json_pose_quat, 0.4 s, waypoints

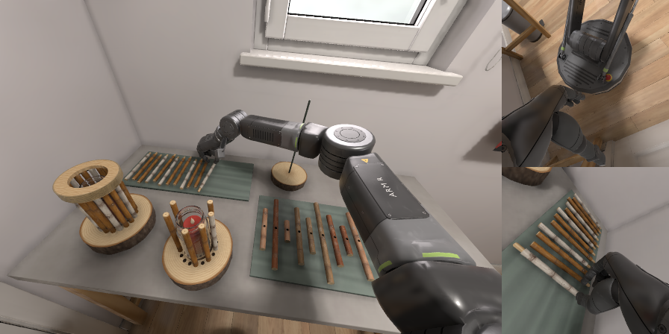R 703 -143 829, 21 -16 -97, 58 81 -1, 6, tips 15 32 124, 16 62 126, 6 44 75, -10 40 66, -22 39 60. L 220 262 639, 16 45 -88, 38 79 48, 96, tips 15 12 123, 21 -106 124, 4 -106 125, -13 -107 122, -28 -104 102. Base. Head -24 32. Camera 159 -36 1271, 67 -35 -65, -40 -91 7
{"right": {"position": [0.703, -0.143, 0.829], "rotation": [0.125, 0.304, 0.943, -0.043], "gripper": 0.006, "thumb": [0.015, 0.032, 0.124], "index": [0.016, 0.062, 0.126], "middle": [0.006, 0.044, 0.075], "ring": [-0.010, 0.040, 0.066], "little": [-0.022, 0.039, 0.060]}, "left": {"position": [0.220, 0.262, 0.639], "rotation": [0.031, 0.207, 0.946, 0.247], "gripper": 0.096, "thumb": [0.015, 0.012, 0.123], "index": [0.021, -0.106, 0.124], "middle": [0.004, -0.106, 0.125], "ring": [-0.013, -0.107, 0.122], "little": [-0.028, -0.104, 0.102]}, "base": [0.000, 0.000, 0.000], "head": [-0.423, 0.558]}

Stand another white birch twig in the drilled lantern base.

{"right": {"position": [0.708, -0.147, 0.807], "index": [0.016, 0.061, 0.125], "ring": [-0.010, 0.041, 0.066], "little": [-0.021, 0.039, 0.060]}}
